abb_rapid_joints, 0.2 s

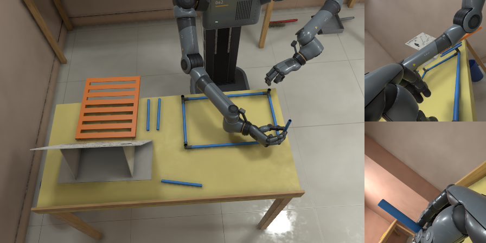R joints 42 6 -20 60 106 -33 9, 698 123 888, -10 99 4, 100 10 1, 6, tips 17 32 124, 24 55 125, 6 54 124, -14 43 56. L joints -8 82 -5 140 108 -31 -37, 424 146 881, 17 -39 -91, -37 83 -42, 35, tips 17 -21 123, 26 -72 124, 6 -72 125, -13 -40 67. Torso joints 568. Base. Camera 1275 -282 2051, -51 -1 -86, 9 99 -6
T_ROB_R: MoveAbsJ [42.2,6.5,-20.3,60.4,105.9,-32.7,9.3], vmax, fine, tool0;
T_ROB_R: g_MoveTo 5.9;
T_ROB_R: Set_thumb [17.4,32.1,124.1];
T_ROB_R: Set_index [24.2,54.6,125.0];
T_ROB_R: Set_middle [5.6,54.3,124.4];
T_ROB_R: Set_ring [-13.6,42.8,56.1];
T_ROB_L: MoveAbsJ [-7.9,81.8,-5.0,139.7,107.7,-31.4,-37.3], vmax, fine, tool0;
T_ROB_L: g_MoveTo 34.7;
T_ROB_L: Set_thumb [17.1,-21.0,123.2];
T_ROB_L: Set_index [25.8,-72.2,124.5];
T_ROB_L: Set_middle [5.6,-72.2,124.7];
T_ROB_L: Set_ring [-13.1,-40.3,66.7];
Set_torso [568.0];
Set_base [0.0,0.0,0.0];

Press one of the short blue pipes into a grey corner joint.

T_ROB_R: MoveAbsJ [42.3,6.5,-20.5,60.0,105.6,-32.6,9.4], vmax, fine, tool0;
T_ROB_R: g_MoveTo 0.1;
T_ROB_R: Set_thumb [20.4,64.1,111.1];
T_ROB_R: Set_index [23.2,36.8,117.0];
T_ROB_R: Set_middle [5.6,39.6,115.8];
T_ROB_R: Set_ring [-13.4,42.4,56.5];
T_ROB_L: MoveAbsJ [-7.6,81.7,-5.2,139.5,107.8,-31.6,-37.3], vmax, fine, tool0;
T_ROB_L: g_MoveTo 34.6;
T_ROB_L: Set_thumb [17.2,-21.1,123.2];
T_ROB_L: Set_index [26.3,-72.1,124.5];
T_ROB_L: Set_ring [-13.2,-40.6,66.2];
